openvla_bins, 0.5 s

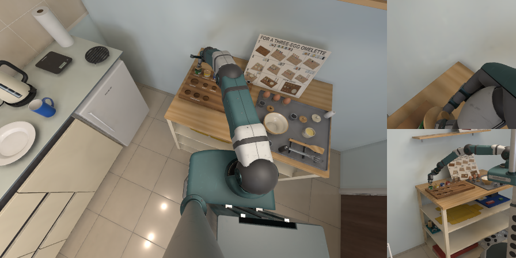R 38 -462 1033, -27 30 92, 19 -92 35, 4, tips 15 32 124, 16 58 125, 7 45 63. Base. Camera 1727, 0 -39 -92

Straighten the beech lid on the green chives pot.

128 133 131 137 124 131 0 128 128 128 128 128 128 128 128 128 128 128 128
